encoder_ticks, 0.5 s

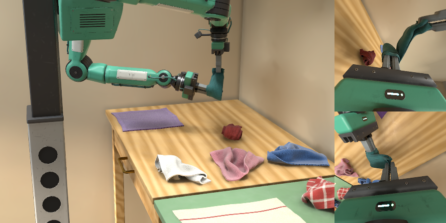R joints 78 -9 -101 58 83 -77 -82, 605 157 399, 2 -3 -100, 47 88 -2, 4. L joints -8 15 -22 100 -146 10 -133, 561 107 318, 87 -45 -20, 1 -39 92, 4. Torso joints 886. Base. Camera -136 -1748 846, 25 92 -30, 97 -26 0
2934,1944,897,2713,2988,1170,1116,4,1962,2215,1799,3186,381,2158,530,4,886,0,0,2048

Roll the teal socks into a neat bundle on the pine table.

2903,1931,881,2685,2971,1196,1111,2,1946,2181,1810,3192,401,2170,471,1,886,0,0,2048
